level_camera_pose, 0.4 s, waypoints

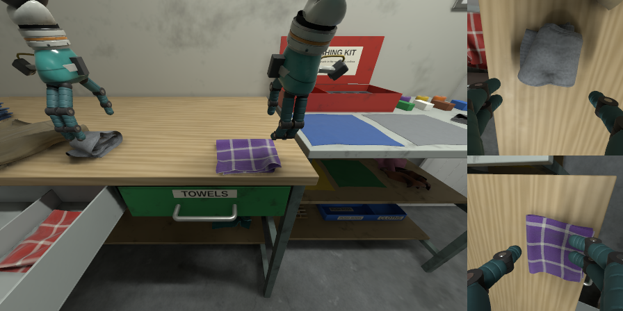R 93 135 347, -9 93 37, 11 38 -92, 59, tips 0 -39 146, 12 37 147, -12 38 146. L -338 147 383, 0 100 9, -1 -9 100, 111, tips 0 65 145, 12 -64 147, -12 -63 147. Base. Head 0 33. Camera 1056, 0 54 84, 100 0 0
R523534337491593537511538408059t500500500i500500500m500500500 L416537346500600509499491600111t500500500i500500500m500500500 B500500500 E500500

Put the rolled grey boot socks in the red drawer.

L405541347500600502499498600112
